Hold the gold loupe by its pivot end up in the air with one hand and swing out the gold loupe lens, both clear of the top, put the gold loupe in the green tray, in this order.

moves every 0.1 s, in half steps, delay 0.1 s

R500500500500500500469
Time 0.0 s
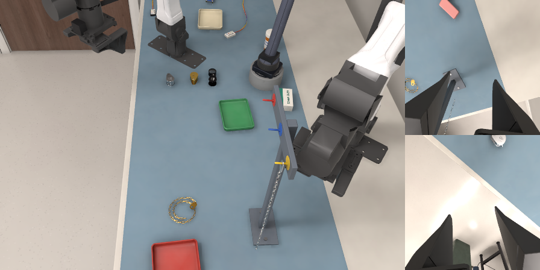C551 R442667459501600500580499441075 L565667365499600500580501441075

R514502497499498504500
R537506491497494511500
R565512489496488518500
R586514487493484524500
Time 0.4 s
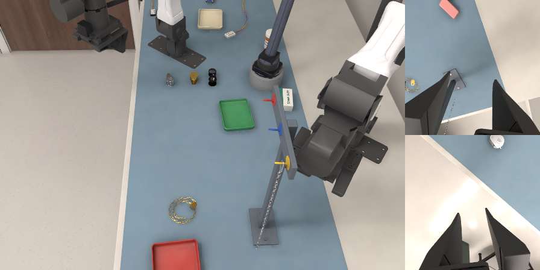C551 R447668457498600499582502443044 L565667365499600500580501441075

R599520494489482525500
R598526504486482523500
R596536514484480518500
R592542521482480516500
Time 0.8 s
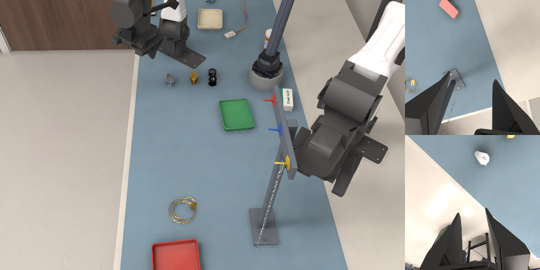C551 R466672457484598491588510454044 L565667365499600500580501441075

R588548531479478513500
R579552540476478510500
R571556542475478506500
R561558541475480503500
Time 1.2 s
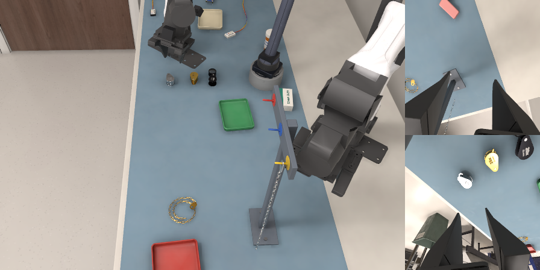C551 R483681463480595475594511468044 L565667365499600500580501441075

R547552532477484500500
R530542524482488499500
R517526514489492497500
R507514504
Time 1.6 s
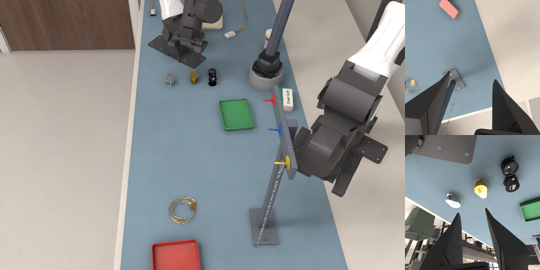C551 R492690470485591461597506478044 L565667365499600500580501441075

hold
hold
R501506499
R510520501499504501500
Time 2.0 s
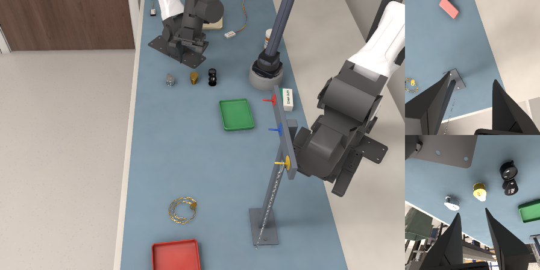C551 R492691470486591460597506478044 L565667365499600500580501441075

R520538503501504501500
R520546503501504499500
R514548500500506500500
R508544500500504500500
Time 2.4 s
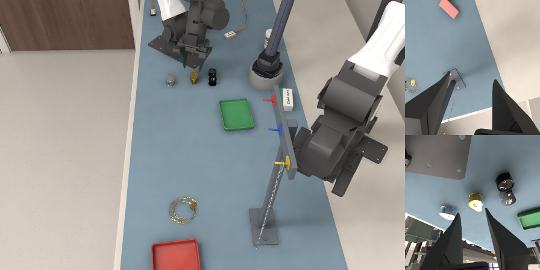C551 R495697471485591461597506476044 L564667365499600500580501441075

R504536499
R500528500
R500522500
hold
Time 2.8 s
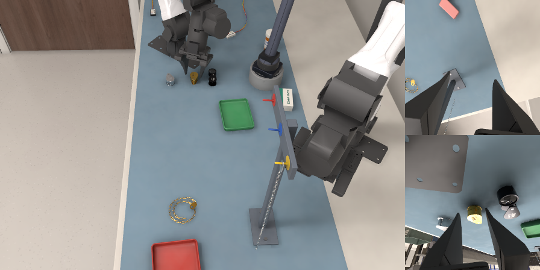C551 R496703471485591461597506475044 L565667365499600500580501441075

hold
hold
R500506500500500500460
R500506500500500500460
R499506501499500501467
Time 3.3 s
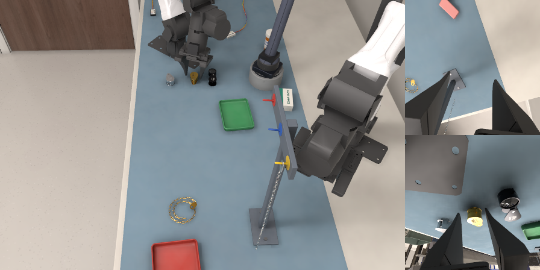C551 R496704471485591461597505475033 L565667365499600500580501441075

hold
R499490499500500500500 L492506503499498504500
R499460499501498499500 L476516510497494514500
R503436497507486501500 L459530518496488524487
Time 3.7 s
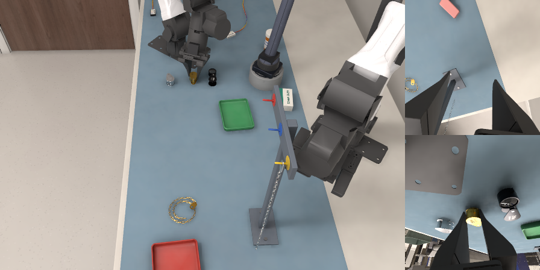C551 R496703471485591462597506476024 L563668365497600500581502441075

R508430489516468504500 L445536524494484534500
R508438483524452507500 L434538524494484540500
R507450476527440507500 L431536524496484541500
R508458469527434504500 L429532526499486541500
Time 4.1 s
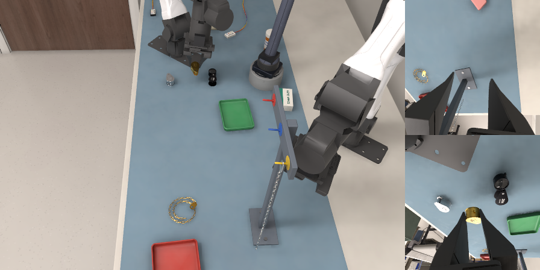C551 R497691469490595469599511500025 L553676369477597496585518450062

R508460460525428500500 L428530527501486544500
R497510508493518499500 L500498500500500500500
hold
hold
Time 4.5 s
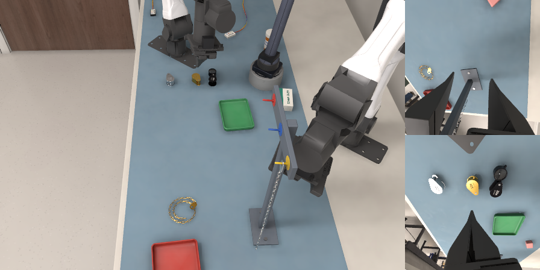C551 R499688465494596472598510515000 L551677369472596495585522452062

R494502508
hold
R496502507500504503540 L501494501499500501500
R496506507496508501540 L507484504496496507500
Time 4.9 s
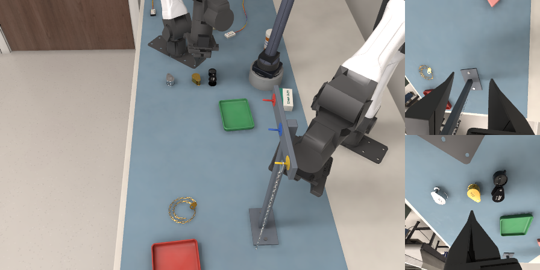C551 R498689467493595471599511510000 L551677369472596495585522452062

R494510511492510500533 L510474510492492514500
R496514513487514499500 L509474514489488520500
R499514510486516497500 L503482514490486524500
R500514506484516496500 L493494513493486527500
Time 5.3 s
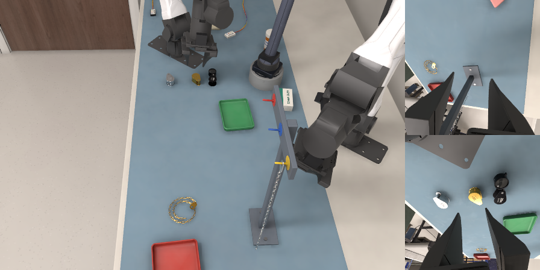C551 R497691469491594467599510502044 L552673371464593488585527455062

R500512503484514496500 L486500514494488528500
R500510503486512497500 L482504513494490528500
R500508500489510497500 L482502513494490528500
L484500510496492524500
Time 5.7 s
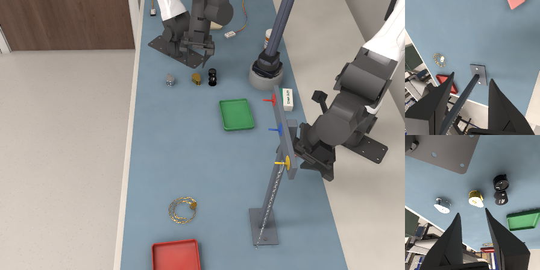C551 R497693470490591460599508493044 L550674374451585481583539460062

L490500507496494518500
L494500503
hold
hold
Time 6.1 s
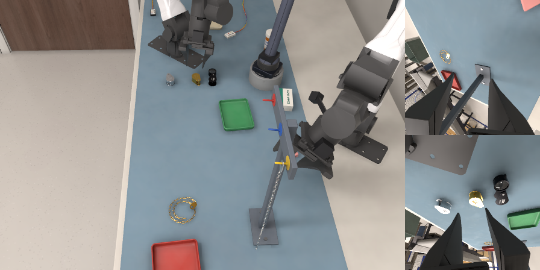C551 R497693470490591459599507492044 L548674375444580478580545461062

R500520500501502499500
R499538501504502499500
R500544503506500497500
R500538500
R500532497
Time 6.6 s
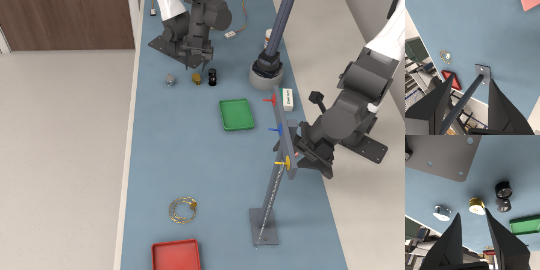C551 R497698471490592461599507491044 L549674375444580478580545461062

R500530500
R500524500
R501520501
hold
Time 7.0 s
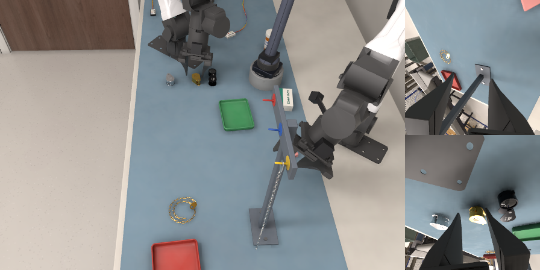C551 R497703471490592461599507491044 L549674375444580478580545461062

hold
R501508501
hold
R501506501
R499500504499500499500
R499494507
R499500507499502499500
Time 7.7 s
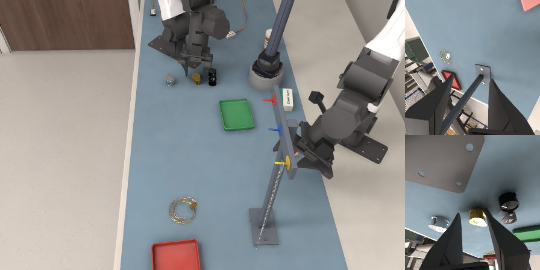C551 R497703471491591461599506491044 L549674375444580478580545461062

R500508506501502501500
R501510501
R501510499
hold
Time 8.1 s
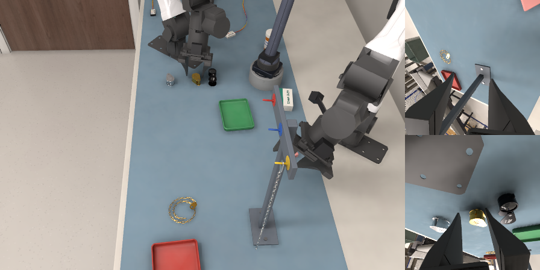C551 R497704471491592461599506491044 L549674375444580478580545461062

hold
R500496500497502500500
R499490501
R499494499
R499500493499502501500
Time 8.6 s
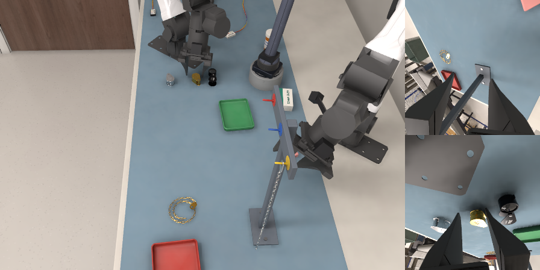C551 R497703472490592461599506490044 L549674375444580478580545461062

R500504492
R501508493499500501500
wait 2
R503496494496500499500
R503490497496498496500
R501496496
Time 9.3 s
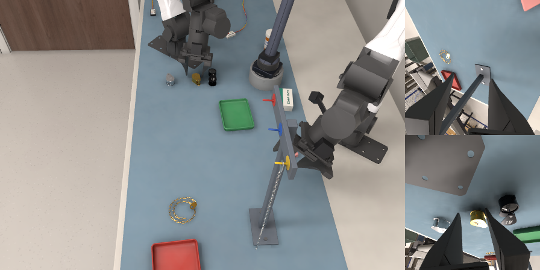C551 R497703472490592461599507490044 L549674375444580478580545461062

R504502493500498500500
R504508493
R504506493
R503506494
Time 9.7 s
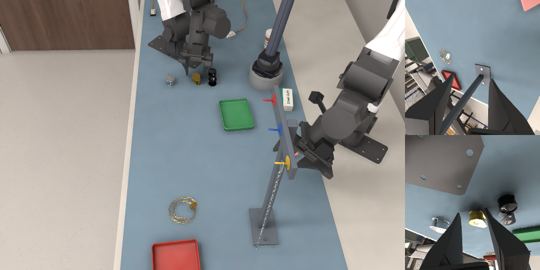C551 R497704472490592462599507491044 L549674375444580478580545461062

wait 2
R500496497497504497500
R499488499494506497500
R499494499497504500500
R500504494500500500500
R501508493500498500500
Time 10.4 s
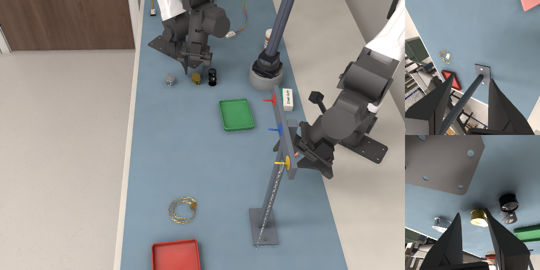C551 R497703472489592461599507489044 L549674375444580478580545461062

R503510494500498500500
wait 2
R506496494497498497500
R511488486494498494500
R513488484
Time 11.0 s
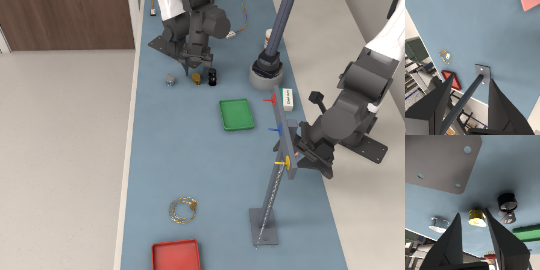C551 R497704471490591461599506490044 L549674375444580478580545461062

R511492486496498496500
R507502490499498499500
R504508496501498499500
R503508497501500499500
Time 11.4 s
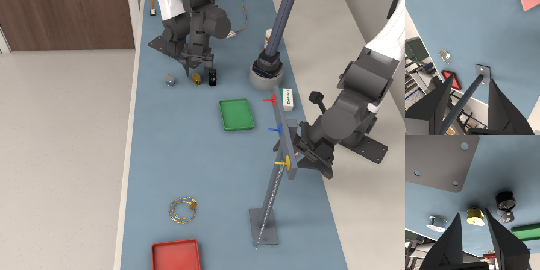C551 R498704470491591460599506490044 L549674375444580478580545461062

hold
hold
R501506501500500500460
R501506501500500500460
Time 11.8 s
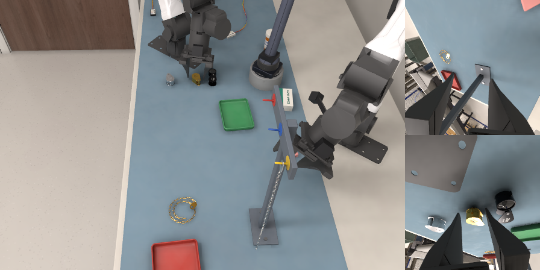C551 R498704470491591460599505490040 L549674375444580478580545461062

R499506501500500500472
hold
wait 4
R503476500500498500500 L480504506503500508500
R504448499501494499500 L460510511507502516500
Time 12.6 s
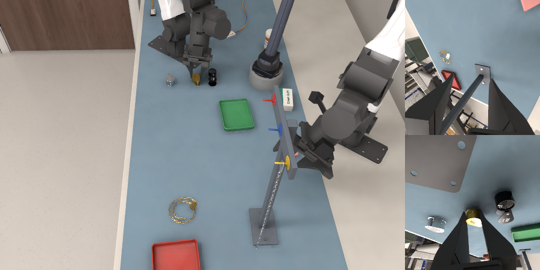C551 R498704470491591460599505490024 L548674375444580478580546461062

R507434493510478501500 L442514518510502521500
R511438486517460503500 L431516524511504525500
R510452479523446503500 L432516531514504528500
R508460472523436500500 L436514535516506527500
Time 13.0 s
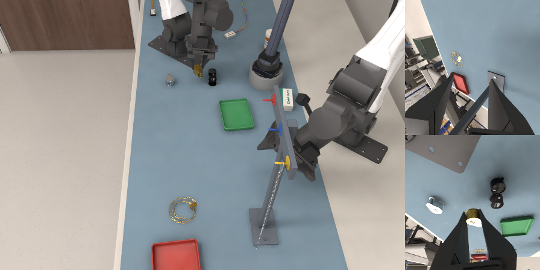C551 R499693468496594467599507509024 L537676378432571482572559463062

R508466460520430497500 L441512542517508525500
R510468450516428493500 L443510548517508525500
R508472441511428489500 L451508552520510525500
R507474434507430484500 L456506555521512524500
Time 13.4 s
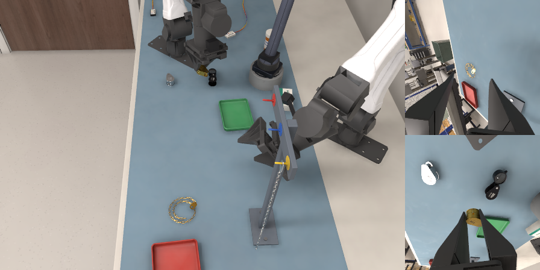C551 R501687460511598481584501554024 L526677385420559491559574467062

R508478426501430482500 L463504559520512523500
R507480419496430479500 L469502565521514521500
R507480417490432476500 L477502565523516520500
R504480411484434473500 L482500566523516520500
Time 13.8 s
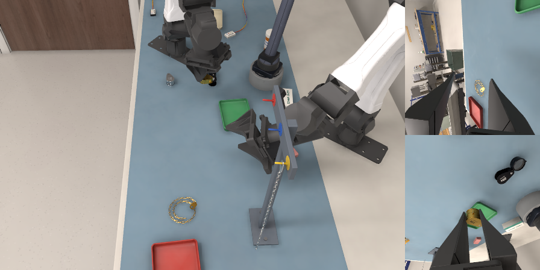C551 R502684446530595490550494587024 L519677396412546504544586473062

R504484405477436472500 L489498571523518517500
R500486404473438473500 L493496572521518516500
R497488409470446473500 L500496565521518513500
R496488417470454476500 L507498561520518511500
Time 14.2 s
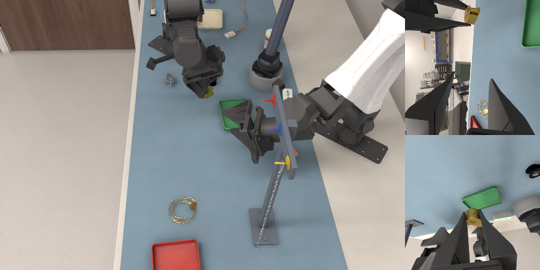C551 R503681428549587493508504600024 L516675408408534518530593481062

R493488434475466480500 L509498548517514508500
R494490449480474486500 L509500540511512506500
R496494470487486490500 L506502525508508503500
L504504516
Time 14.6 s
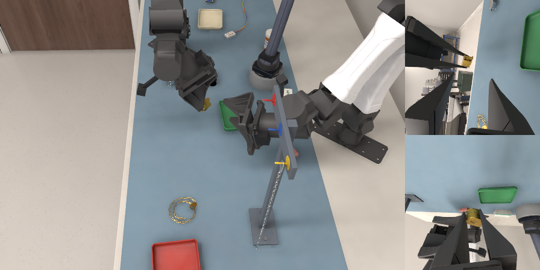C551 R501679416561579491487521597024 L517674416408526528524596487062

R500498494500498497500
hold
hold
L484500513497510500472
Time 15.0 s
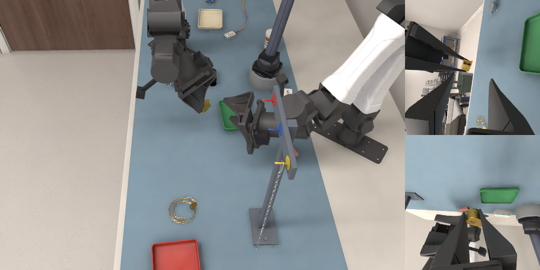C551 R501679415561579491486521597024 L517674416408526528524596488062

L465496518492516500500
L446490523487518504500
L443488523489514506500
L453498518
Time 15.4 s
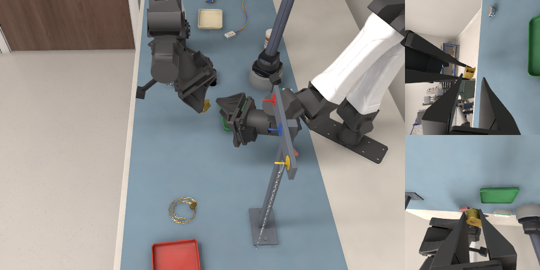C551 R501679415561579491486521597024 L510673419410527535521596481034

L465502513
L473502507
L479500504
L484498501
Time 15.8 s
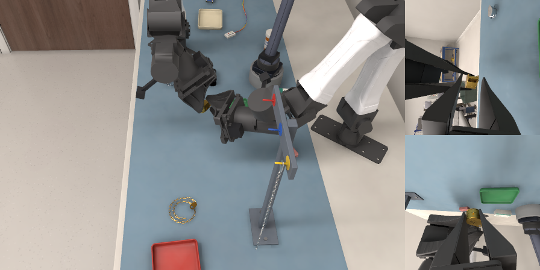C551 R501679415561579491486521597024 L505674422411527536521596479034

L489496500
hold
hold
L499500501501498501500
L504506504504498501500
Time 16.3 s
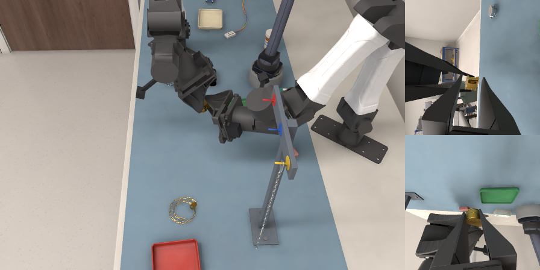C551 R501679415561579491486521597024 L504674422411527536521596479034

L506508506504498501500
L506510506504498501500
L504508504
hold
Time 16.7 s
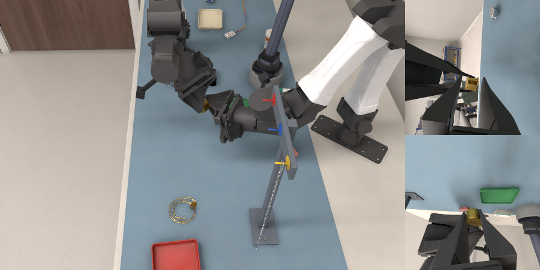C551 R501679415561579491486521597024 L505674423410524536518596481034

hold
L494502500
L489496497501500501500
L486494497
L487494499
L490494499500500503500
